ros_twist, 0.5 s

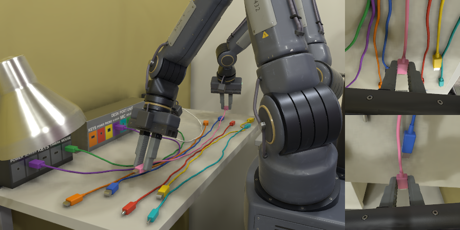R 398 -451 46, 10 -42 -90, 97 23 0, 17. L 381 197 46, 7 41 -91, -99 17 1, 17. Base. Camera -4 818 345, 43 -87 -25, -89 -45 0

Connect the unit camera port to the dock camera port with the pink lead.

right_twist: {linear: {x: 0.078, y: 0.144, z: 0.055}, angular: {x: 0.00, y: -0.01, z: 0.65}}
right_gripper: {position: 0.000}
left_twist: {linear: {x: 0.099, y: 0.016, z: 0.041}, angular: {x: -0.02, y: 0.00, z: -0.68}}
left_gripper: {position: 0.000}
cmd_vel: {linear: {x: 0.000, y: 0.000}, angular: {z: 0.000}}
